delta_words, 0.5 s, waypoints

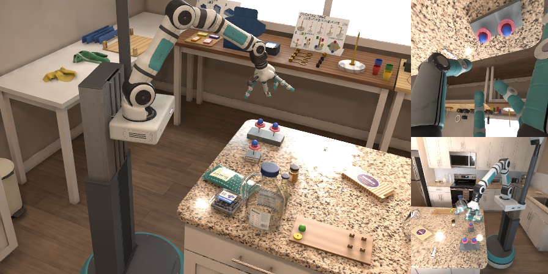R 349 908 1913, 38 91 14, 18 -22 96, 50, tips 0 -33 146, 113 -36 129, 20 26 146, -20 27 146, -113 -37 129. Base. Camera 1204, 2 52 85, 100 -4 0

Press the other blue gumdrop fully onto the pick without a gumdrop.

done
